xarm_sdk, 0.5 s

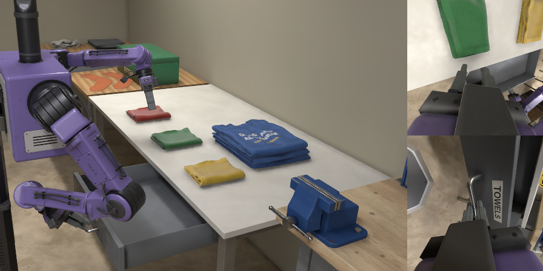R 149 -113 715, 74 -1 -67, 67 1 74, 10. L 537 258 951, 8 -39 -92, -32 -88 35, 38. Base. Camera -145 -1397 1546, 46 81 -37, 88 -47 5
right.set_servo_cartesian([149.3, -112.8, 715.0, 132.3, 0.8, 90.0])
right.set_gripper_position(89)
left.set_servo_cartesian([536.9, 257.7, 951.3, 159.3, -11.2, -15.7])
left.set_gripper_position(342)
base.move(0.0, 0.0, 0.0)

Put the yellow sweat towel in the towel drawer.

right.set_servo_cartesian([142.3, -112.3, 719.0, 136.9, 0.2, 90.1])
right.set_gripper_position(261)
left.set_servo_cartesian([537.0, 257.6, 951.1, 159.3, -11.2, -15.7])
base.move(0.1, 0.0, 0.0)
